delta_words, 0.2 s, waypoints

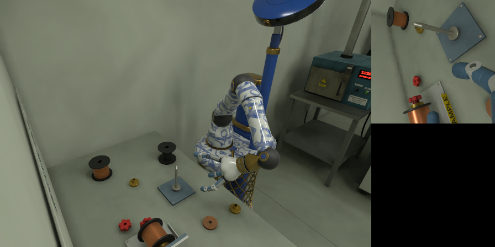R 91 607 665, -74 59 32, 45 79 -41, 105, tips 0 -87 144, 29 17 147, -52 30 146. Base. Camera 796, 1 49 87, 100 -2 0

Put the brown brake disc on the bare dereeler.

R right 1 down 12 near 5 tipleft 1 open 1t500499500i500500501m499500500 B500500500
